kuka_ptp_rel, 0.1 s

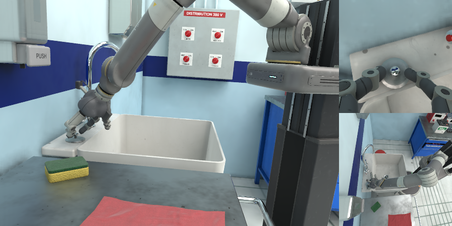R joints -22 65 -33 93 164 -2 -19, 765 -130 347, 47 -40 -79, -65 -76 0, 32, tips 0 -29 176, 30 125 157, 0 26 178, -30 125 157. Torso joints 887. Camera 697 800 620, -27 -94 -21, -96 26 6

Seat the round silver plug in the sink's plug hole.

PTP_REL {A1 0.24, A2 0.24, A3 0.12, A4 -0.36, A5 -0.05, A6 -0.06, A7 0.02}
